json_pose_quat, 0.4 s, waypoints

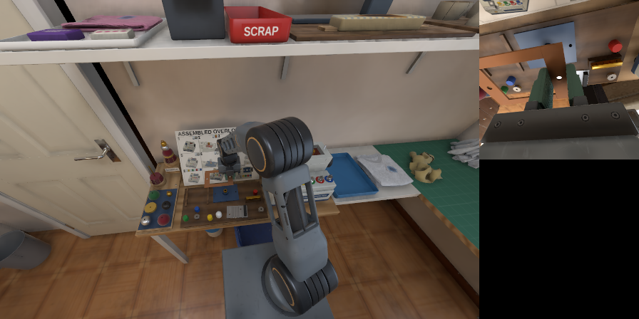R 483 135 146, 1 0 -100, -2 -100 0, 23. Base. Camera 19 155 749, 68 -10 -73, -14 -99 0
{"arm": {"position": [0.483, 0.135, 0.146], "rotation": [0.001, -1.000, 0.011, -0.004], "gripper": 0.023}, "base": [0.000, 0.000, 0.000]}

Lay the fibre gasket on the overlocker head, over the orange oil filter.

{"arm": {"position": [0.492, 0.008, 0.214], "rotation": [-0.003, -1.000, 0.011, 0.000], "gripper": 0.000}}
